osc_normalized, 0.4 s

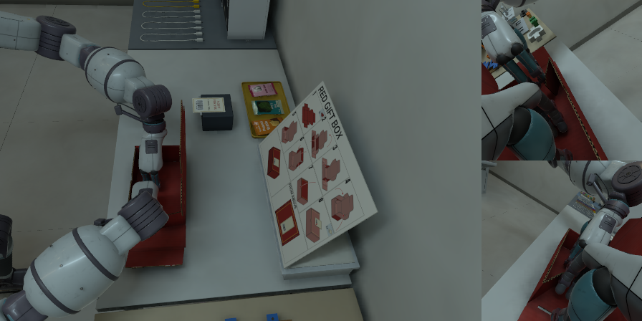R 668 -84 50, -4 7 -100, 4 100 7, 25, tips 21 35 153, 30 80 155, 5 81 154. L 680 77 28, -1 19 -98, 0 98 19, 31, tips 21 -33 154, 30 -83 155, 6 -84 155. Base. Camera 799 -627 953, 14 62 -77, 99 -13 8

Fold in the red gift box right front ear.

[0.046, -0.318, 0.330, 0.149, -0.053, -0.002, 0.57, 0.000, 0.000, 0.000, -0.007, 0.004, -0.007, 0.000, 0.000, 0.000, 0.000, 0.000, 0.000, 0.000, 0.000, 0.000, 0.34, 0.000, 0.000, 0.000, 0.000, 0.000, 0.000, 0.000, 0.000, 0.000, 0.000, 0.000, 0.000]
